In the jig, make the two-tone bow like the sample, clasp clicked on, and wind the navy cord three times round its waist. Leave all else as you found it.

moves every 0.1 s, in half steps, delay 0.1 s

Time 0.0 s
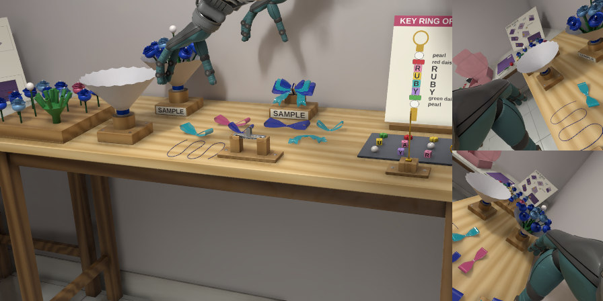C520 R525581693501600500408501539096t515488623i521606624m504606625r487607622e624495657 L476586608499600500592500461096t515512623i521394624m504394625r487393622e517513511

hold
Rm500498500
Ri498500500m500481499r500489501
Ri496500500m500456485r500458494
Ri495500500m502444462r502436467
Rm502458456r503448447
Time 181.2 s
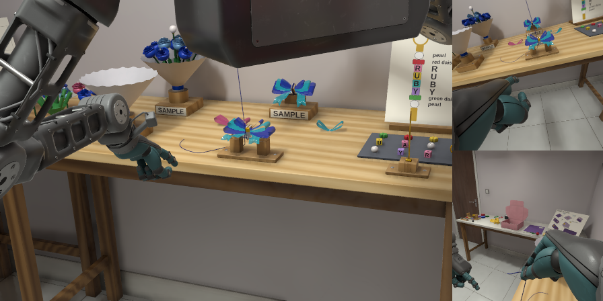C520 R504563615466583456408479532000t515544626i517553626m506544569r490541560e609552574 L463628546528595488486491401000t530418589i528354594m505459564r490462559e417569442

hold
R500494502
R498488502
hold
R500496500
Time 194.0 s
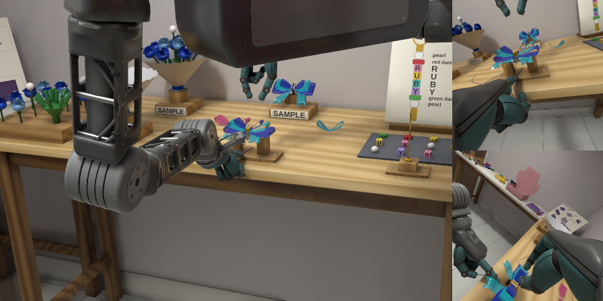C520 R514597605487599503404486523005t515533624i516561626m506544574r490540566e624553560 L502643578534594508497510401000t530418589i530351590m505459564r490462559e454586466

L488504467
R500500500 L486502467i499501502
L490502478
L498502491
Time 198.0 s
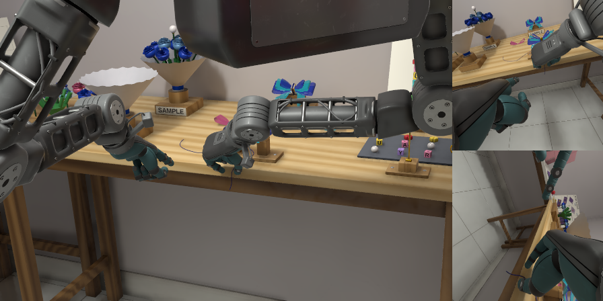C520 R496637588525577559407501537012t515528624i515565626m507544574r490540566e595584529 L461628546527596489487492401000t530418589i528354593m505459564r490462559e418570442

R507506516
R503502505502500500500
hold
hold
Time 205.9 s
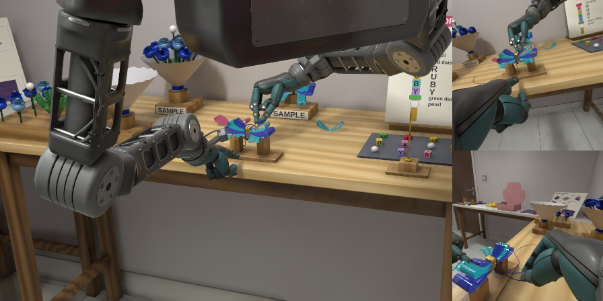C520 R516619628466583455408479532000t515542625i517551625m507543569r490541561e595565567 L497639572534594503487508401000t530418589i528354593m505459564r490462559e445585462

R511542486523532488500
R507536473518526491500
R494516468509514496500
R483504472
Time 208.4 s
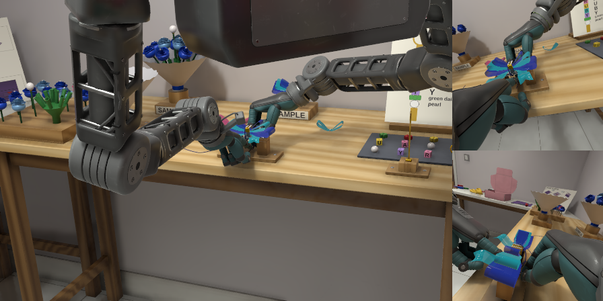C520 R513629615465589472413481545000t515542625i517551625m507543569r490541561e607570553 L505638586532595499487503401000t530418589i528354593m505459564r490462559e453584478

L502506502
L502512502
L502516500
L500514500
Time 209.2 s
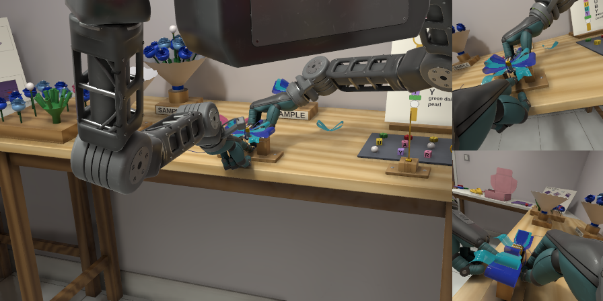C520 R513629615465589472413481545000t515542625i517551625m507543569r490541561e607570553 L505640587532595500487505401000t530418589i529353593m505460564r490462559e454584479

Ri501495499
Rt500502499i500498500m500500501r500500501
Rt500496500i499504500m500500504r500499503
Rt501492500i499509500m500500505r500499505 Li499502502
Rt501492500i499510500m500500504
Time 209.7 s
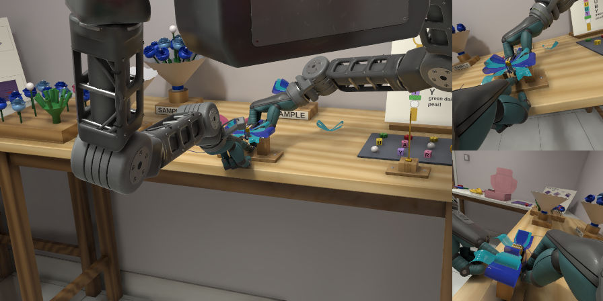C520 R513629615465589472413481545000t514539625i516552626m507543571r490541563e607570553 L505640587532595500487505401000t530418589i529353593m505460564r490462559e454584478

Rt501494500i499509499
Rt500497500i500504500
Ri500501500
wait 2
L499506496
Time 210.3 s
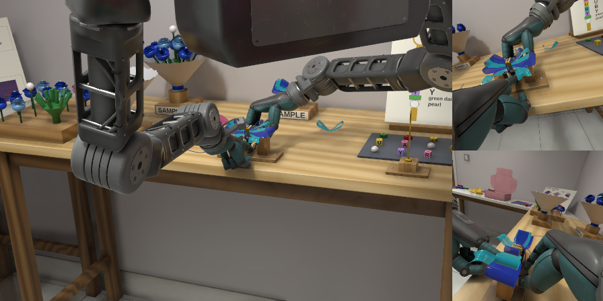C520 R513629615465589472413481545005t515532625i516561626m507543574r490540566e607570553 L505640587532595500487505401000t530418589i529354593m505460564r490462559e454584478

R503492505 L490506488
R506482511 L482506480
R507470518 L479504473
R510462520502500500500 L479504471
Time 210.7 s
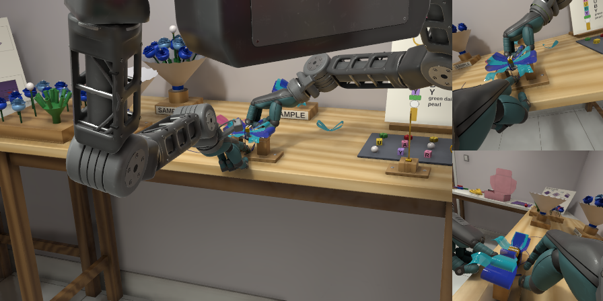C520 R514627617465589472413481545005t515532625i516561625m507543574r490540566e608570554 L503640584532595500487505401000t530418589i529353593m505459564r490462559e453584477

R516448524502498498500 L483506474
R522436525503494496500 L488508477
R529420528507490493500 L491512484
R536408526513488488500 L493514486
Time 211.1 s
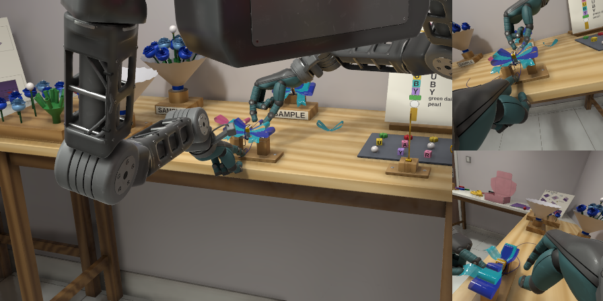C520 R518615622468591473411481542005t515532625i516561625m507543574r490540566e611566557 L500641580532595500487505401000t530418589i529353591m505459564r490462559e450584472

R539402510521486486500 L492514480i499502502
R539402489532486484500 L487512471i498502503
R538404471540486484500 L487508465
R533410466540486484500 L486500467498500500500
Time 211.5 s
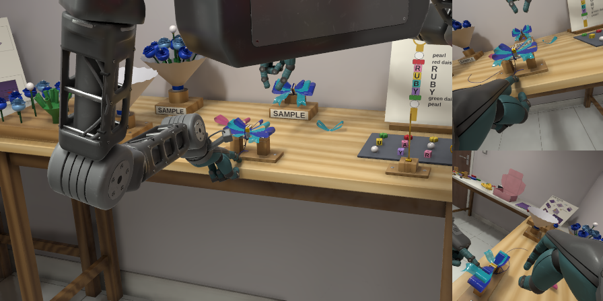C520 R526594623480597489406484530005t515532625i516561625m507543574r490540566e621556561 L498643575532595500487504401000t530418589i529353592m505459564r490462559e448585468

R519442475525492489500 L490486478503500496500
R504480491509496498500 L494476489509500496500
L496480497
R500500500500500500500
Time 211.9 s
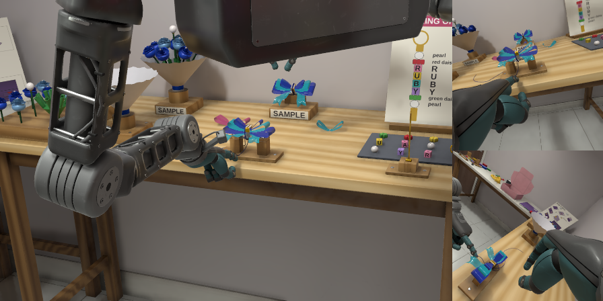C520 R530584620487599503404486523005t515532625i516561625m507543574r490540566e630547560 L496640571534594503487507401000t530418589i528354593m505459564r490462559e445584462

hold
hold
hold
hold
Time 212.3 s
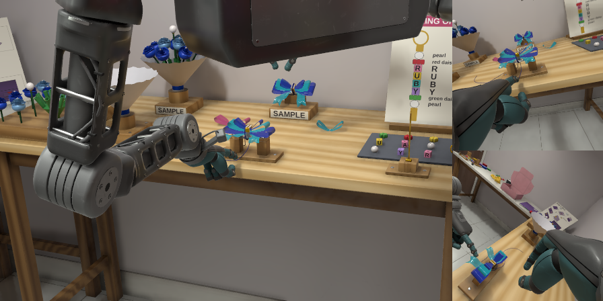C520 R530584620487599503404486523005t515532625i516561625m507543574r490540566e630547560 L496640571534594503487508401000t530418589i528354593m505459564r490462559e445584461

R498502500
L500500500
hold
hold
L519498518500490500500
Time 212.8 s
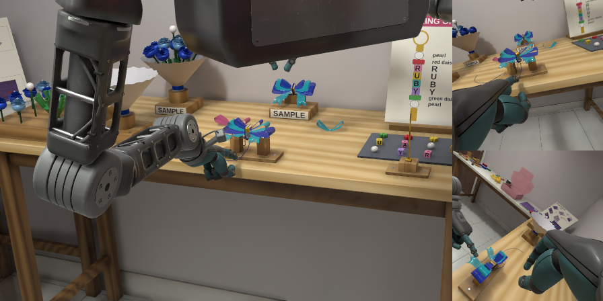C520 R530584620487599503404486523005t515532625i516561625m507543574r490540566e630547560 L496640571534594503487508401000t530418589i528354593m505459564r490462559e445584461

L535496538500482500500
L543496549500486498500
L531500549500492500500
L515504538
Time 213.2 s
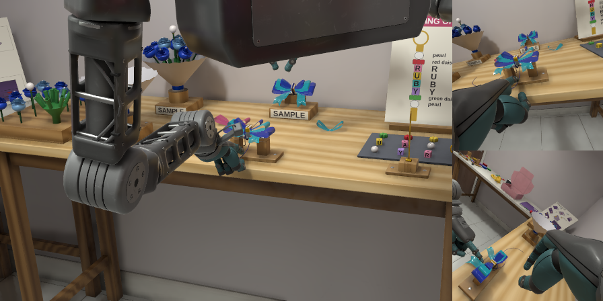C520 R530584620487599503404486523005t515532625i516561625m507543574r490540566e630547560 L503639579534594506496508400000t530418589i528354593m505459564r490462559e454586465

L510510522
L506514511
L502516502
L494510491
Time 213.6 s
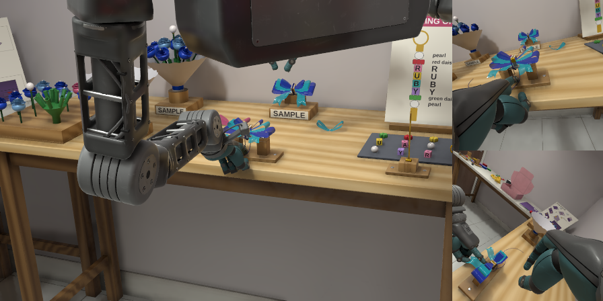C520 R530584620487599503404486523005t515532625i516561625m507543574r490540566e630547560 L504641584534594507497508400000t530418589i528354593m505459564r490462559e458586471

L490508478i500501501
L489508475
L492508478i499501502
L493512484
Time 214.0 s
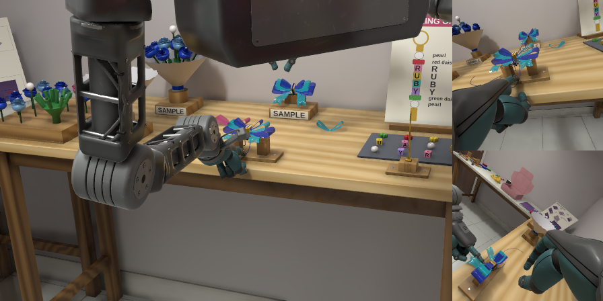C520 R530584620487599503404486523005t515532625i516561625m507543574r490540566e630547560 L503642580534594507497509400000t530418589i530352590m505459564r490462559e456586468

L495512487
L490506488498502500500
L487496485498508500500
L484482491498514500500
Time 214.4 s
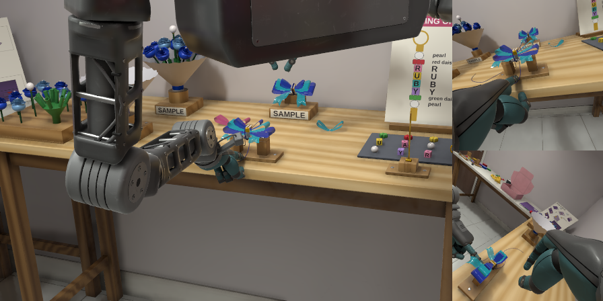C520 R530584620487599503404486523005t515532625i516561625m507543574r490540566e630547560 L501644577534594507496509400000t530418589i529352591m505459564r490462559e455586465

L484474499500516500500
L489482502500510500500
hold
hold
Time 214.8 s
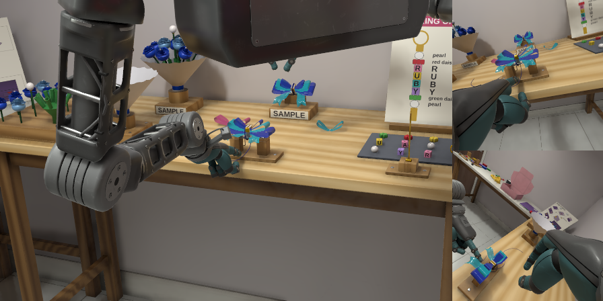C520 R530584620487599503404486523005t515532625i516561625m507543574r490540566e630547560 L498640577534594504487509401000t530418589i528353593m505459564r490462559e447585467

hold
hold
hold
L513494517
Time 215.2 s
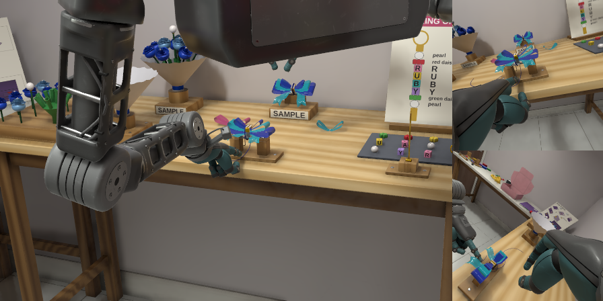C520 R530584620487599503404486523005t515532625i516561625m507543574r490540566e630547560 L498640577534594504487509401000t530418589i528353593m505459564r490462559e447585467

L523490529
L519492526
hold
hold
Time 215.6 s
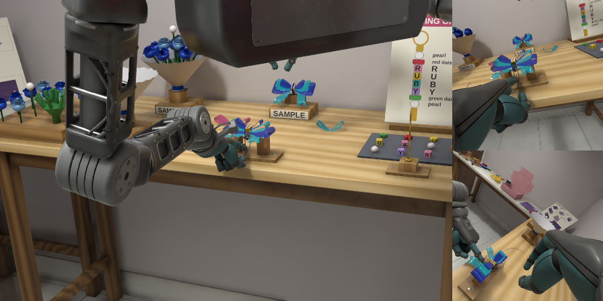C520 R530584620487599503404486523005t515532625i516561625m507543574r490540566e630547560 L502638581534594504487509401000t530418589i528353593m505459564r490462559e450585471

L498500498
L500500500
L502508502
L502516502
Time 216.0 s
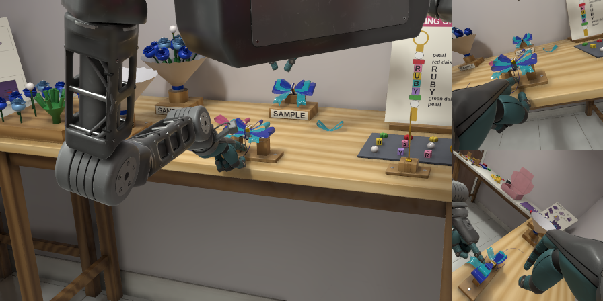C520 R530584620487599503404486523005t515532625i516561625m507543574r490540566e630547560 L502639581534594504487509401000t530418589i528353593m505459564r490462559e450585471

L502516500
L500516500
L495512493
L490508488
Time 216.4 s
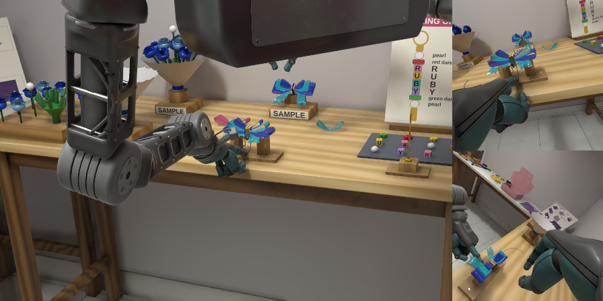C520 R530584620487599503404486523005t515532625i516561625m507543574r490540566e630547560 L502642581534594504487509401000t530418589i529352591m505459564r490462559e451585471

L491510486
L490512488
L492512488i499502502
L491512484
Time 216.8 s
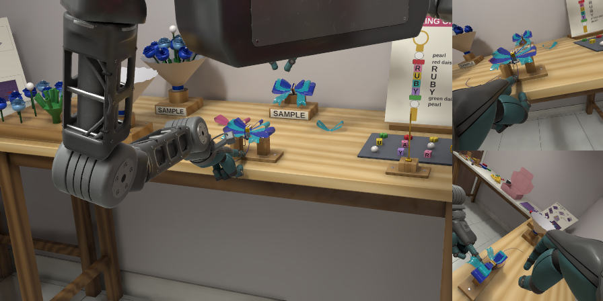C520 R530584620487599503404486523005t515532625i516561625m507543574r490540566e630547560 L500643579534594505487510401000t530418589i531350588m505459564r490462559e449585469

L489510482e485498491
L491504484
hold
L499500496
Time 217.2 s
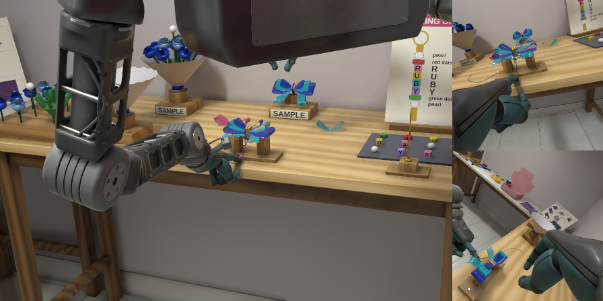C520 R530584620487599503404486523005t515532625i516561625m507543574r490540566e630547560 L498645576534594504487509401000t530418589i530352590m505459564r490462559e447584467

hold
hold
L498492498
L498482498
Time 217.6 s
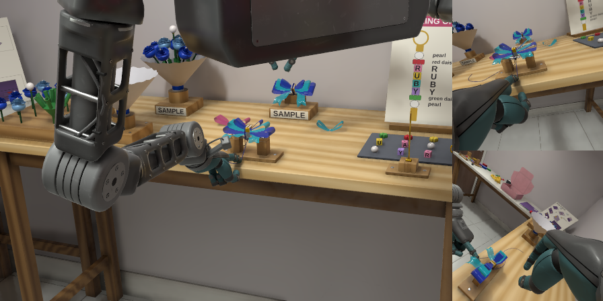C520 R530584620487599503404486523005t515532625i516561625m507543574r490540566e630547560 L498644575534594504487509401000t530418589i530352590m505459564r490462559e447584466

L496478497
L498478498
L500486498
hold
